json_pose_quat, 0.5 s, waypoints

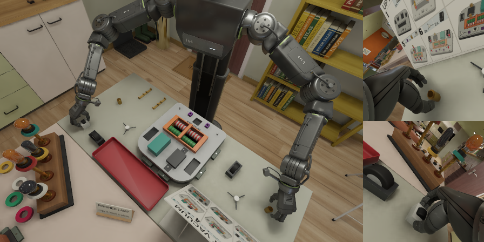R 585 -402 34, 0 0 -100, 95 -30 0, 32, tips 12 15 104, 20 60 105, 5 60 105, -8 34 55, -18 33 50. L 534 529 55, 0 0 -100, -92 -40 0, 40, tips 12 -13 104, 20 -66 106, 5 -66 106, -8 -33 56, -18 -33 50. Base. Camera 833 251 813, -52 -24 -82, -47 88 4
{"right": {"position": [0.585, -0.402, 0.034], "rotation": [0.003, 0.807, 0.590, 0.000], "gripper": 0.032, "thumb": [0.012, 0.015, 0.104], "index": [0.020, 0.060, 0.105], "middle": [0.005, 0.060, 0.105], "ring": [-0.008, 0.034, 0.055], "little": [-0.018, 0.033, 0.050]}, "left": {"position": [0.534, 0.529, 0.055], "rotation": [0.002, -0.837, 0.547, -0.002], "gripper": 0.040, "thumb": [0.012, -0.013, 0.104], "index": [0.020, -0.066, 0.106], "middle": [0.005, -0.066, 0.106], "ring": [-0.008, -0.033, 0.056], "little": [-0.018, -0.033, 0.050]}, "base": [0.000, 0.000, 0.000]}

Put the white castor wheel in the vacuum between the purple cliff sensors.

{"right": {"position": [0.558, -0.352, 0.066], "rotation": [-0.001, 0.755, 0.656, 0.001], "gripper": 0.017, "thumb": [0.014, 0.032, 0.101], "index": [0.019, 0.052, 0.103], "middle": [0.005, 0.052, 0.102], "ring": [-0.008, 0.034, 0.051], "little": [-0.017, 0.033, 0.046]}, "left": {"position": [0.534, 0.530, 0.054], "thumb": [0.013, -0.014, 0.104], "index": [0.020, -0.066, 0.105], "middle": [0.005, -0.066, 0.105], "ring": [-0.009, -0.033, 0.056], "little": [-0.017, -0.033, 0.050]}}
